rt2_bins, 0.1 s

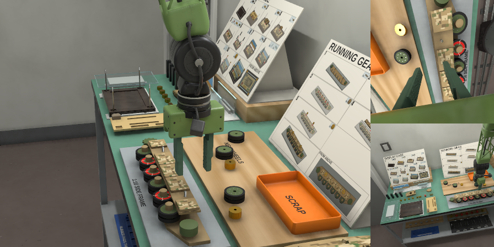R 832 -104 76, 0 0 -100, -100 -5 0, 49. Base. Camera 559 -1020 580, 25 89 -39, 96 -27 0

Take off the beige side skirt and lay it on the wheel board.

0 121 140 126 128 128 124 135 128 128 128
